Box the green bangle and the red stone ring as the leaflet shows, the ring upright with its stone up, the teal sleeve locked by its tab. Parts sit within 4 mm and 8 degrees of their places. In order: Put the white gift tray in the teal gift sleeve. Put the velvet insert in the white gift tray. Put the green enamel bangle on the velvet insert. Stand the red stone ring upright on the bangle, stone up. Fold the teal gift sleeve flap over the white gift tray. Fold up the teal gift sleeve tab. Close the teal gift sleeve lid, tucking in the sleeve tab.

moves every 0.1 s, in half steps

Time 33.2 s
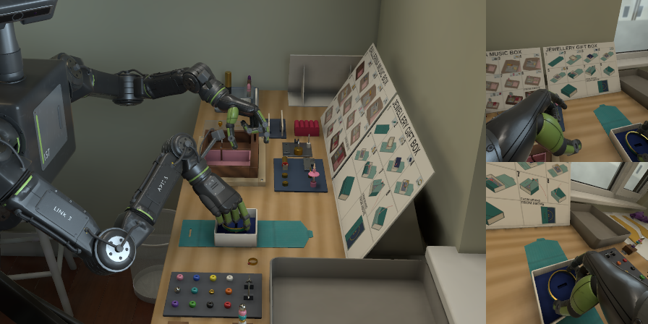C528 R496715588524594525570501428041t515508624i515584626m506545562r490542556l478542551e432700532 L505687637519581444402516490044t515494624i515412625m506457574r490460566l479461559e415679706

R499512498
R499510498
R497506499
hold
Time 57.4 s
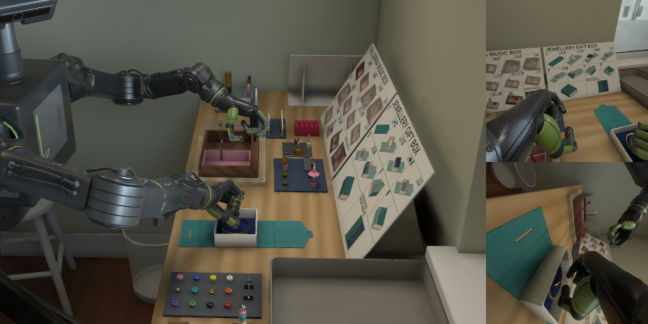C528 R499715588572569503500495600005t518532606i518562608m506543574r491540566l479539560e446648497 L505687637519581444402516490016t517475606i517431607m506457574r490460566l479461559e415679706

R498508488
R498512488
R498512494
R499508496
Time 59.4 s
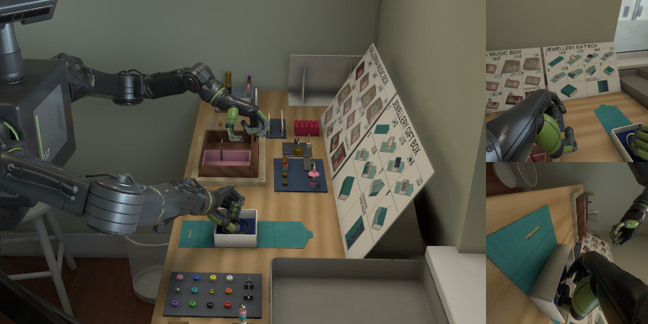C528 R499717586572569503500495600005t518532606i518562608m506543574r491540566l479539560e445650495 L505687637519581444402516490016t517475606i517431607m506457574r490460566l479461559e415679706

R498482511e507482512
R498488507e507482514
Re504490505
Le500504500
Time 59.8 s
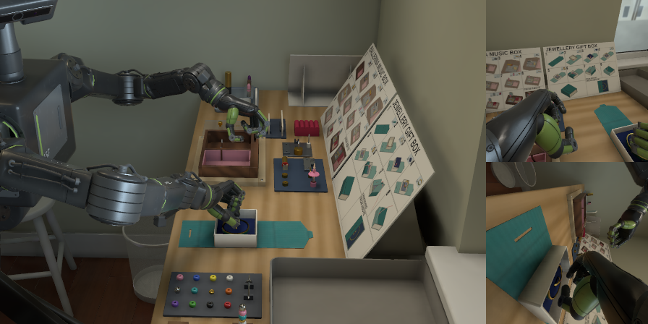C528 R499715588572569503500495600005t518532606i518562608m506543574r491540566l479539560e446647497 L505688637519581444402516490016t517475606i517431607m506457574r490460566l479461559e415680706

hold
hold
hold
hold
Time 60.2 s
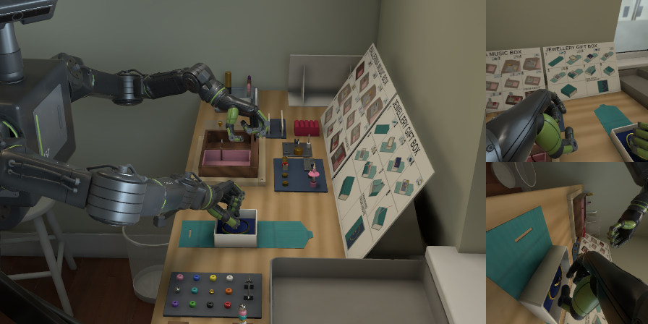C528 R499715588572569503500495600005t518532606i518562608m506543574r491540566l479539560e446647497 L505687637519581444402516490016t517475606i517431607m506457574r490460566l479461559e415679706

hold
R497498499
R497502493
R498508488
R498512490
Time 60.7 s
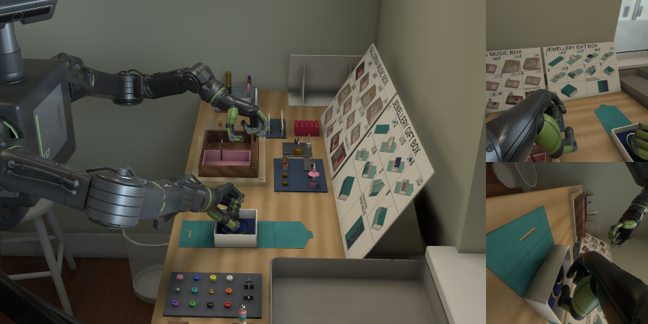C528 R499717587572569503500495600005t518532606i518562608m506543574r491540566l479539560e445648496 L505687637519581444402516490016t517475606i517431607m506457574r490460566l479461559e415679706

R497514493
R498508494
R498500494
R498496494
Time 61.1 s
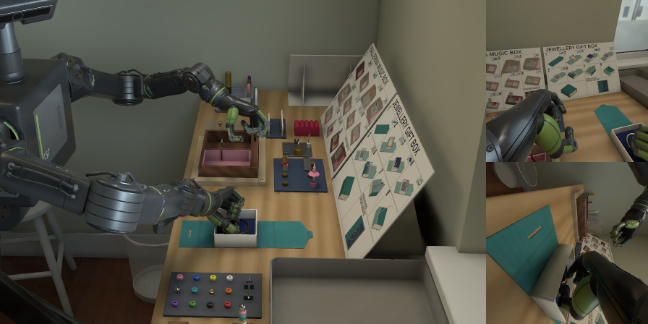C528 R499718586572569503500495600005t518532606i518562608m506543574r491540566l479539560e445650495 L505687637519581444402516490016t517475606i517431607m506457574r490460566l479461559e415679706

R498498494
R498498494
R498498494
R499498496
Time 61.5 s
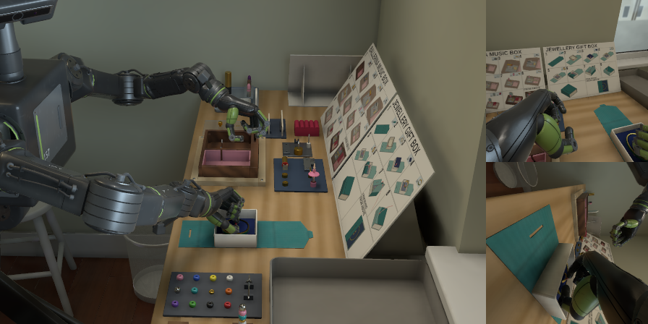C528 R499718585572569503500495600005t518532606i518562608m506543574r491540566l479539560e445650495 L505687637519581444402516490016t517475606i517431607m506457574r490460566l479461559e415679706

hold
hold
hold
R498498501
R499498503
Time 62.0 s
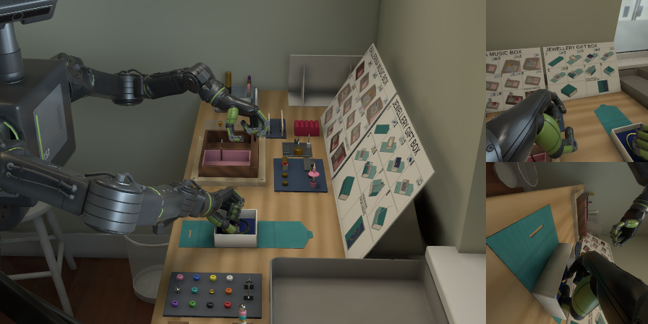C528 R499718585572569503500495600005t518532606i518562608m506543574r491540566l479539560e445650495 L505687637519581444402516490016t517475606i517431607m506457574r490460566l479461559e415679706

R500494504
R498488507
R498484511
R498482511
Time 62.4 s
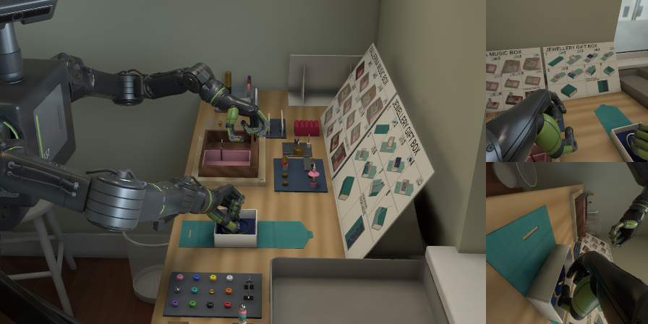C528 R499717587572569503500495600005t518532606i518562608m506543574r491540566l479539560e445648496 L505687637519581444402516490016t517475606i517431607m506457574r490460566l479461559e415679706

R498486507
hold
hold
hold
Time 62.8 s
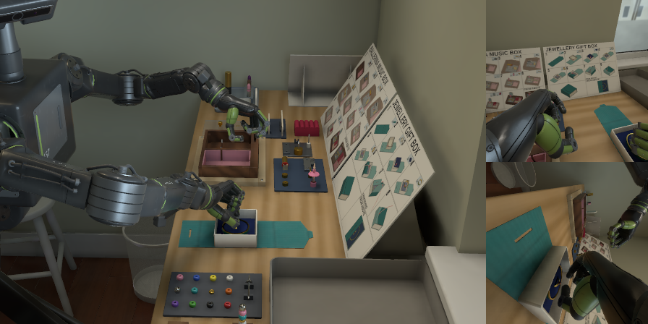C528 R499715588572569503500495600005t518532606i518562608m506543574r491540566l479539560e446647497 L505687637519581444402516490016t517475606i517431607m506457574r490460566l479461559e415679706

R497496499500500506500
R497494499500500513500
R500492500500500513500
R500492500500500513500
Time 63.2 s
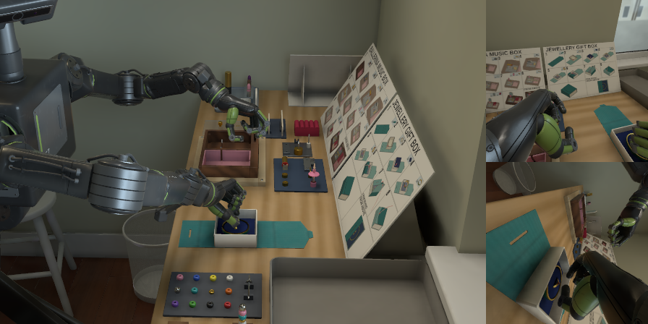C528 R499715588566575503500495600005t518532606i518562608m506543574r491540566l479539560e447643499 L505687637519581444402516490016t517475606i517431607m506457574r490460566l479461559e415679706

hold
hold
hold
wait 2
R497498497
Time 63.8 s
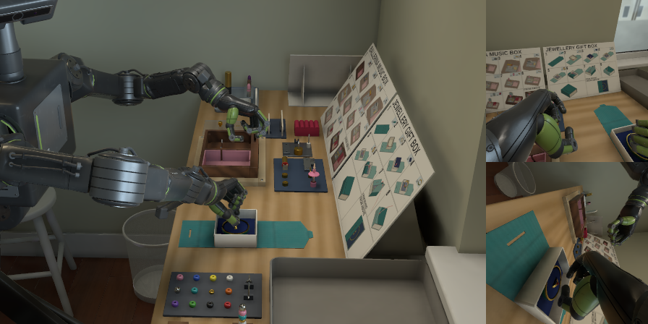C528 R499714588565576503501495600005t518532606i518562608m506543574r491540566l479539560e447640500 L505687637519581444402516490016t517475606i517431607m506457574r490460566l479461559e415679706

R497502493
R498506490
R497512493
R497516499
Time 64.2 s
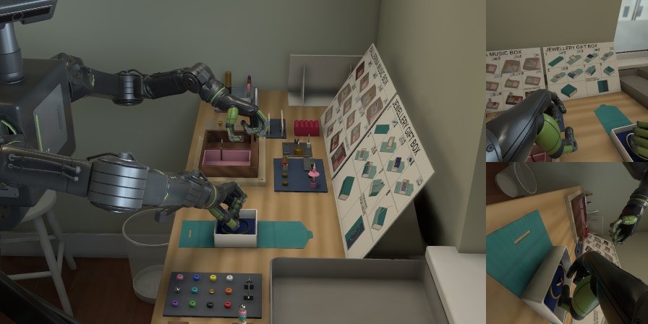C528 R499717587565576503501495600005t518532606i518562608m506543574r491540566l479539560e447642499 L505687637519581444402516490016t517475606i517431607m506457574r490460566l479461559e415679706

R498510501
R499502503500500500500
R497498503
R497498503
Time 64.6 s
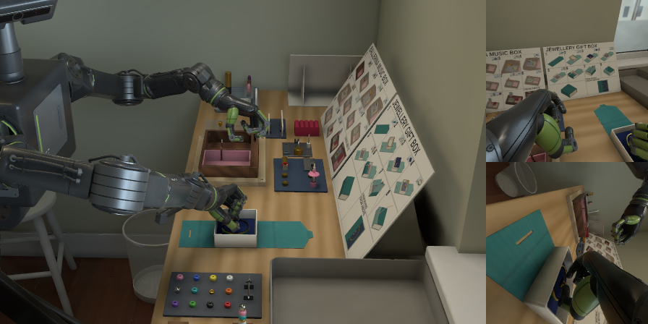C528 R499718588564576503501495600005t518532606i518562608m506543574r491540566l479539560e447643499 L505687637519581444402516490016t517475606i517431607m506457574r490460566l479461559e415679706

R497498503
R499498503
hold
hold
hold
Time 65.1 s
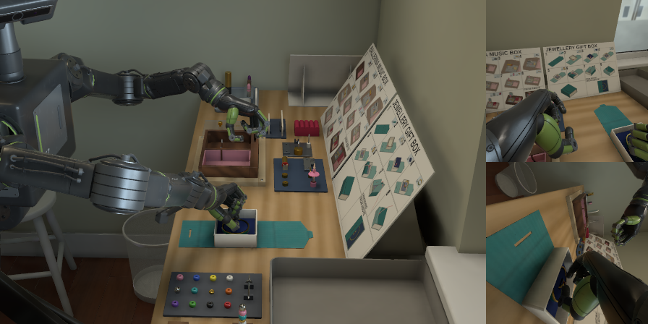C528 R499718588564576503501495600006t518532606i518562608m506543574r491540566l479539560e447643500 L505687637519581444402516490016t517475606i517431607m506457574r490460566l479461559e415679706

hold
R499498496
R498498494
R499496492
R498492490
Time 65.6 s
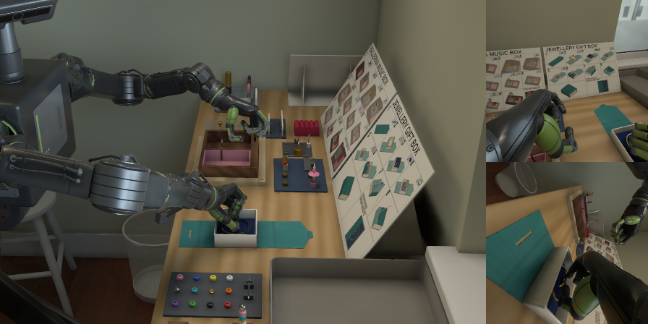C528 R499718587564576503501495600006t518532606i518562608m506543574r491540566l479539560e447643499 L505687637519581444402516490016t517475606i517431607m506457574r490460566l479461559e415679706

R499486496
R497484503
R497488503
R498494501
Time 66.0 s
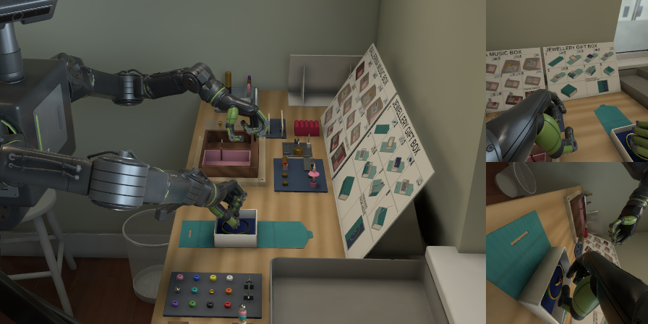C528 R499715587564576503501495600006t518532606i518562608m506543574r491540566l479539560e447641499 L505687637519581444402516490016t517475606i517431607m506457574r490460566l479461559e415679706

hold
hold
R496478500503504501500t499494500i499506500
R491460499507510502500t499484503i498518502
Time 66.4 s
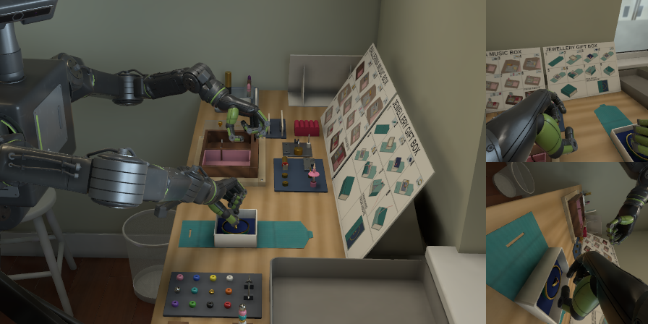C528 R499713588564577503503494600010t517529606i517565608m506543574r491540566l479539560e447640499 L505687637519581444402516490016t517475606i517431607m506457574r490460566l479461559e415679706

R479464501517524504500t497482508i498519507
R467480502526540507500
R460494502531550510500t497491506i499507506e487586477
R460496502533554509500 L500500494
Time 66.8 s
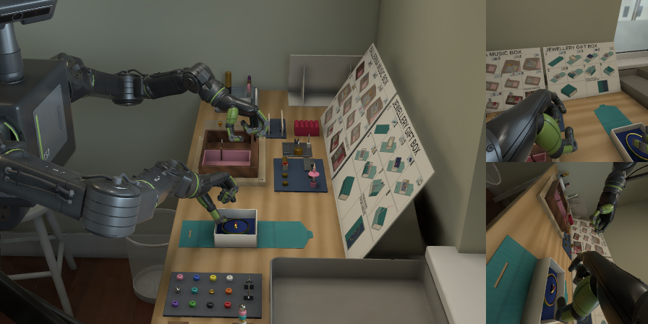C528 R492709588559580499533476592036t514512615i515583616m506543574r491540566l479539560e444650494 L505687637519581444402516491016t517475606i517431607m506457574r490460566l479461559e415679706

R460496502535554508500t499496501 L502510478501498502500
R458496503535554508500t501499500 L509522456501494504500
R458498503535552508500e492572524 L515538426503490507500
R458498503533552509500t501500500e496566534 L522550404504488511500m500500501
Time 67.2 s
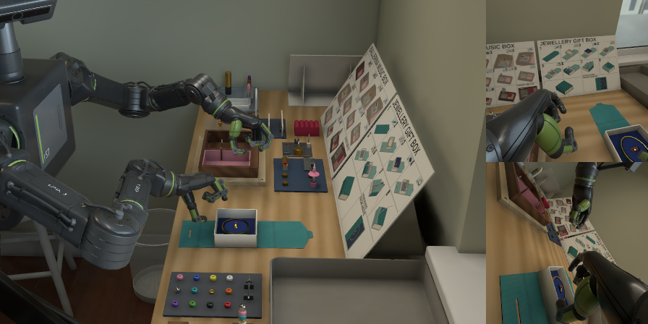C528 R483709589553585499566459563039t515510615i515584617m506543574r491540566l479539560e442668496 L508694625518582446402512486016t517475606i517431607m506457574r490460566l479461559e421685699

R458498503533554509500e495568544 L524556393505488513500
R458498503533554509500e494568551 L523558391505486513500
R458496503533554509500e491564555 L523554395505486513500
R458500503533552509500e488560558 L521552402504488511500
